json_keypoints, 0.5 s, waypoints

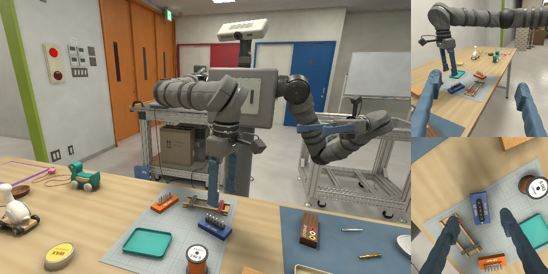R 615 45 127, 0 -1 -100, 94 -33 0, 70. L 323 284 248, 44 -89 -7, -88 -42 -20, 124. Camera 1090 143 430, -91 -28 -30, -30 95 2
{"right": {"points": [614.7, 45.5, 246.6, 572.7, 59.8, 126.4, 657.4, 29.8, 126.8]}, "left": {"points": [269.8, 391.3, 256.2, 259.2, 253.6, 233.3, 386.4, 314.3, 262.6]}}

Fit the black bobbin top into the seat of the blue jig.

{"done": true}
